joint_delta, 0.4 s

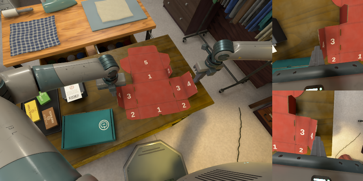R joints 71 49 -97 112 -110 76 -112, 522 -257 85, 0 0 -100, -1 -100 0, 0. L joints 80 44 -108 111 73 -69 71, 527 230 85, 0 0 -100, 0 -100 0, 0. Torso joints 867. Base. Camera 214 212 781, 40 -14 -91, -21 -98 5

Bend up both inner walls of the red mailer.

R468528470624427506607501 L470525477624414486617501 T501 B500500500
